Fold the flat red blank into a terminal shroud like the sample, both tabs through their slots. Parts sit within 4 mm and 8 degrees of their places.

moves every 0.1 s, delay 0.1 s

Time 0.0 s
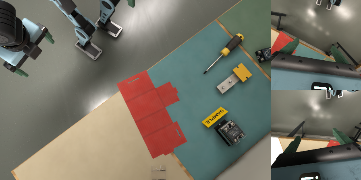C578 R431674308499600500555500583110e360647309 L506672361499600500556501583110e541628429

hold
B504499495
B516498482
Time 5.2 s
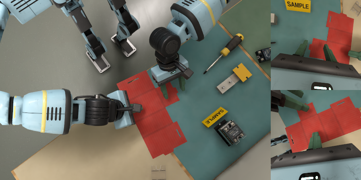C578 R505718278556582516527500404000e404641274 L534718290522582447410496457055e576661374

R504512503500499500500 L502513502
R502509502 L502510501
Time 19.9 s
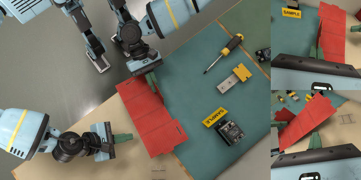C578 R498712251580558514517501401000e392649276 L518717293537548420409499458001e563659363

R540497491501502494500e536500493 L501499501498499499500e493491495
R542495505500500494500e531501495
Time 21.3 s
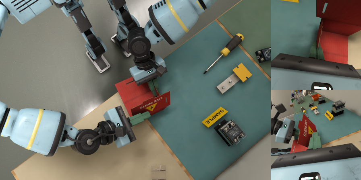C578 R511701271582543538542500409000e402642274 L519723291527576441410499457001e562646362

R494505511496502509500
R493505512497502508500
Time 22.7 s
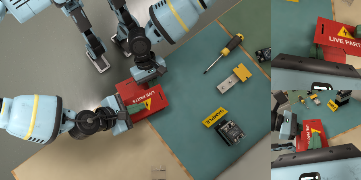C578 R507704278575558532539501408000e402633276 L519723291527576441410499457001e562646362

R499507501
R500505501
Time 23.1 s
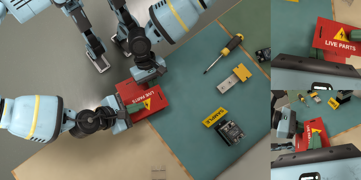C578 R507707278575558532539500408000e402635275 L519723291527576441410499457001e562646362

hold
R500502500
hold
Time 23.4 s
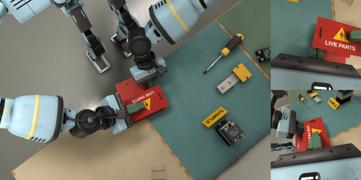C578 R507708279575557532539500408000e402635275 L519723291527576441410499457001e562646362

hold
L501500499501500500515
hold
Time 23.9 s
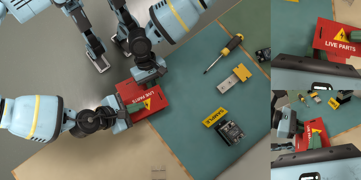C578 R507708279575557532539500408000e402635275 L519723291527576441410499457016e562646362

L498499503
L492493515
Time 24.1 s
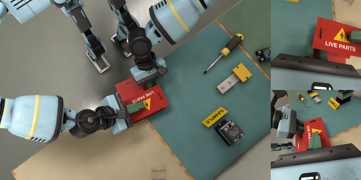C578 R507708279575557532539500408000e402635275 L519723291527576441410499457016e562646362

L485486528499500499500
L477485530495500497500e493491496
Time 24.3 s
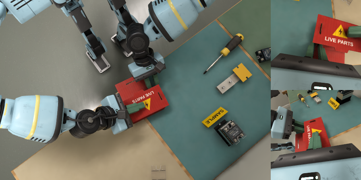C578 R507708279575557532539500408000e402635275 L518722294527576441410499457016e562645362

L469489525492500496484e482497489
L461495519492500496500e469505483
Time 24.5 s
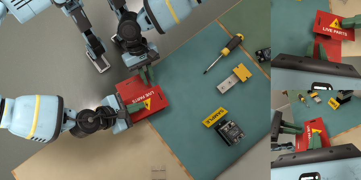C578 R507708279575557532539500408000e402635275 L511717302529572437409499458016e561643361

L456501515494500497500e462510481
L457511510496500498500e459516482
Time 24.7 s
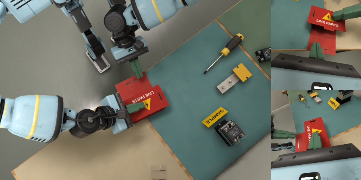C578 R507708279575557532539500408000e402635275 L502716306531568433409499458000e555644358

L462519505497500499500e466529487
L473524499e476536493
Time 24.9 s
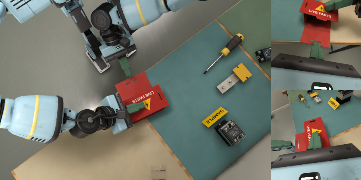C578 R507708279575557532539500408000e402635275 L492720308532565431409499458000e546647354

L486525494e488535499
L497516490500500500500e496520501
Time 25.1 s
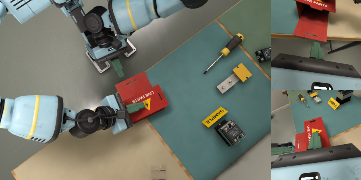C578 R507708279575557532539500408000e402635275 L487725307532565431410499457000e540655352

L505505487e501504501
L509492488e508494502
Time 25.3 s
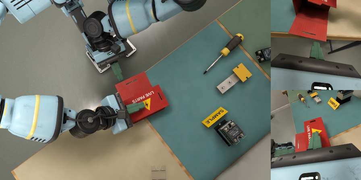C578 R507708279575557532539500408000e402635275 L487728305532565431410499457000e539660352

L512482490
L516480491
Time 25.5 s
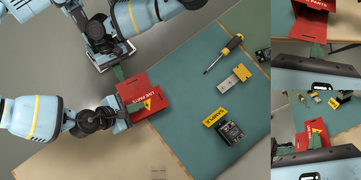C578 R507708279575557532539500408000e402635275 L489725302532565431410499457000e541659353

L521482490
L524485488
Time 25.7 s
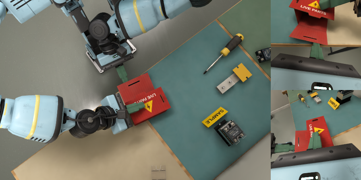C578 R507708279575557532539500408000e402635275 L492722301532565431410499457000e544656354

L524489486
L520493486
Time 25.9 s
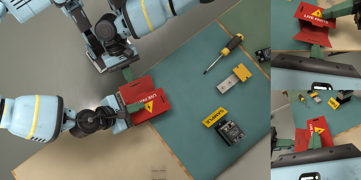C578 R507708279575557532539500408000e402635275 L497718298532565431410499457000e549653355

L514496488
L509498490e503495501
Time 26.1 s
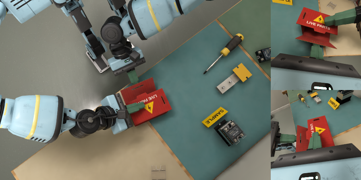C578 R507708279575557532539500408000e402635275 L503716295532565431410499457000e552652357

L506499491
L504500492
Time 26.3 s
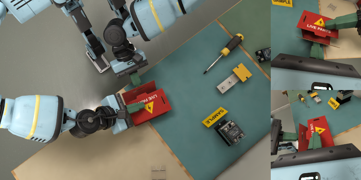C578 R507708279575557532539500408000e402635275 L504716293532565431410499457000e553651357

L503500493
hold
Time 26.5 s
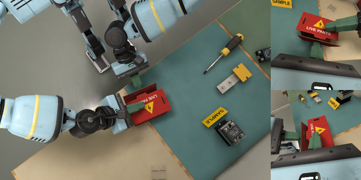C578 R507708279575557532539500408000e402635275 L505716291532565431410499457000e553651357

hold
L500500499
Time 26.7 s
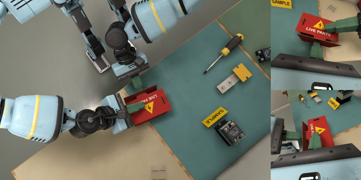C578 R507708279575557532539500408000e402635275 L505716290532565431410499457000e553651357

hold
hold
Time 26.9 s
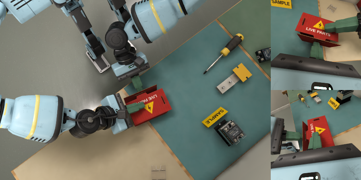C578 R507708279575557532539500408000e402635275 L505716290532565431410499457000e553651357

hold
R500504499 L501500500
R500505499 L502500499500501500500
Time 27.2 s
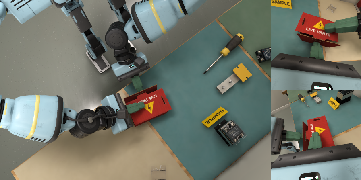C578 R507708279575557532539500408000e402635275 L505716290532565431410499457000e553651357

L503501497
L503501496
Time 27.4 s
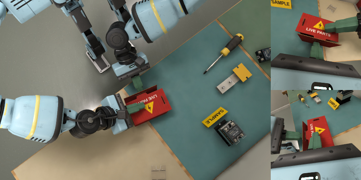C578 R507708278576557532539500408000e402635275 L506716290531565431409499458000e554650357

L502500495
L502500494
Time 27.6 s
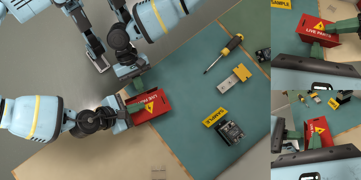C578 R507708278576557532539500408000e402635275 L506716289531565431409499458000e554651357

L502500494
L502500495
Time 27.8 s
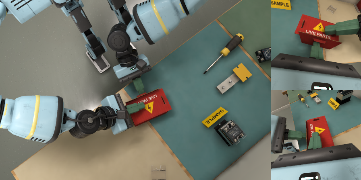C578 R507708278576557532539500408000e402636275 L507716288531565431409499458000e554651357

L502500496
hold
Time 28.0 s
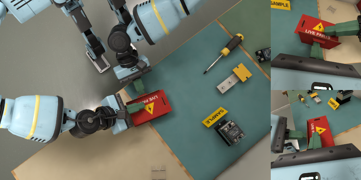C578 R507708278576557532539500408000e402636275 L507716288531565431409499458000e554651357

hold
R499504500 L499500505500500499510
R499501500500500501520 L497497513500500499530
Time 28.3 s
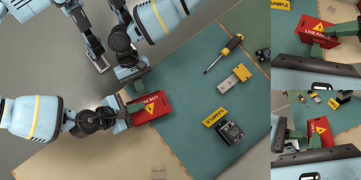C578 R507708278576557532539500408000e402636275 L507716288531565431409499458000e554651357

R495492498 L497490521
R490480496500500501534 L500482527500500500530e509485505
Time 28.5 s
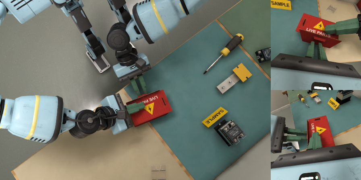C578 R507708278575557532539500408006e401635275 L506716290532565431409500458020e554650357

R481470493 L505472530e515478509
R472468490500500500526 L510464529500499500516e519475513
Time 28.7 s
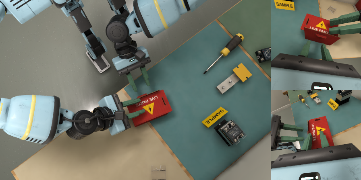C578 R505705278575557532539501408027e399632276 L506713294532565430409500458037e556647359

R469471488 L512464524e518475514
R471477488 L511468517e515478513
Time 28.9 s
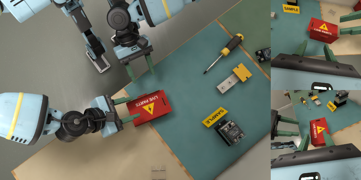C578 R499696275575558532539501408054e393628279 L508704303532565430409499458060e561642361

R482489494 L507482509
R494496498 L503493503
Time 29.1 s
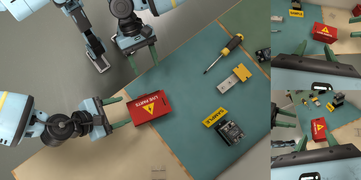C578 R492691273575557532539501408060e386626282 L511696307532565431409499458060e564637364

L501500500
hold
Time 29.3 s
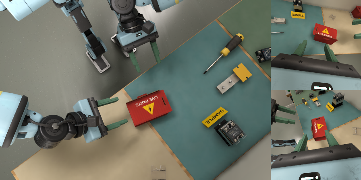C578 R490690272575557532539501408060e385626282 L511695308532565431409500458060e565636365

hold
hold
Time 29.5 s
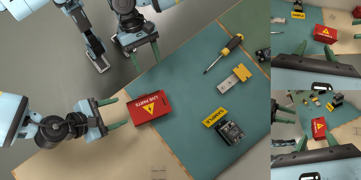C578 R490690272575558532539501408060e385626282 L512695307532565431409500458060e565636365

hold
hold
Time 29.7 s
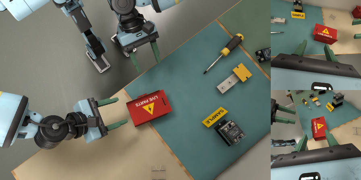C578 R490690272575558532539501408060e385626282 L511695307532565431409500458060e565636365

hold
hold
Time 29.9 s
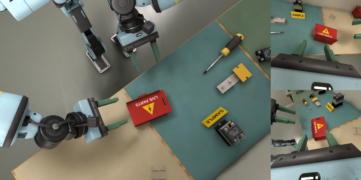C578 R490690272575558532539501408060e385626282 L511695307532565431409500458060e565636365

hold
hold
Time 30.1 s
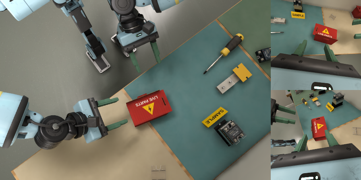C578 R490690272575558532539501408060e385626282 L511695307532565431409500458060e565636365

done
